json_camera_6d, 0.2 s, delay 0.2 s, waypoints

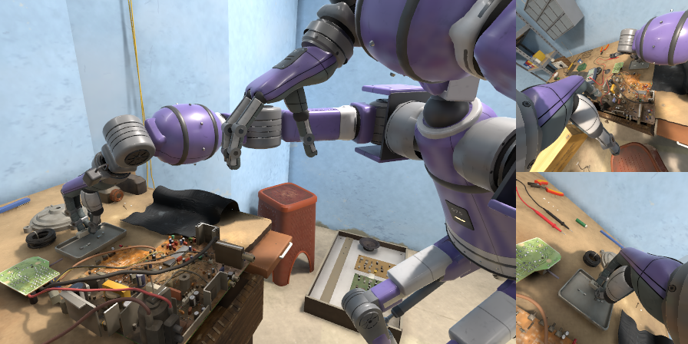R -342 109 603, -10 92 39, -94 -22 27, 5, tips 14 36 124, 21 56 125, 4 56 126, -13 50 121. L 20 -27 415, -2 94 35, 95 -10 30, 96, tips 15 12 123, 21 -106 124, 4 -106 125, -13 -107 122. Camera 353, 2 -94 -35
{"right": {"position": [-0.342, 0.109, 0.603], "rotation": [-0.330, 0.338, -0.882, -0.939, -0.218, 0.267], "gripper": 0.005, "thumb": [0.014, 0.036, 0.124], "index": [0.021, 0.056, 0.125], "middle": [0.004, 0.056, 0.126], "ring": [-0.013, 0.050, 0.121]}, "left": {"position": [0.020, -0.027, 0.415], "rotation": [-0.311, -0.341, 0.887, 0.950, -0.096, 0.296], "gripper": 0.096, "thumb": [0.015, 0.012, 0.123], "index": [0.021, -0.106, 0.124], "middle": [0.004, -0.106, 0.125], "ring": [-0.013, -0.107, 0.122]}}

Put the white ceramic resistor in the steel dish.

{"right": {"position": [-0.345, 0.122, 0.606], "rotation": [-0.329, 0.336, -0.882, -0.938, -0.223, 0.265], "gripper": 0.000, "thumb": [0.015, 0.048, 0.120], "index": [0.020, 0.049, 0.122], "middle": [0.004, 0.051, 0.123], "ring": [-0.012, 0.048, 0.121]}, "left": {"position": [0.020, -0.027, 0.415], "rotation": [-0.311, -0.341, 0.887, 0.950, -0.096, 0.296], "gripper": 0.096, "thumb": [0.015, 0.012, 0.123], "index": [0.021, -0.106, 0.124], "middle": [0.004, -0.106, 0.125], "ring": [-0.013, -0.107, 0.122]}}
